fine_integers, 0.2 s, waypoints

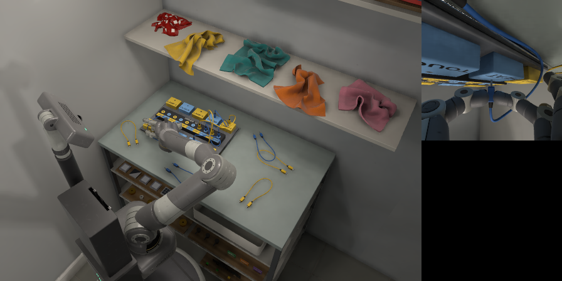R 495 402 64, 46 73 -52, -83 55 4, 5, tips 0 -17 158, 30 95 176, 0 12 160, -30 99 175. Base. Camera -233 -691 1381, 46 48 -74, 73 -69 0
49492,40236,6435,-10050,19322,6221,547,0,-1653,15770,3034,9466,17613,0,1223,15975,-3034,9922,17492,0,0,0

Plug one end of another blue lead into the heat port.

49416,40153,6184,-10254,19713,6019,0,0,-1028,15489,3034,9503,17601,0,325,15469,-3034,9895,17506,-3,2,5
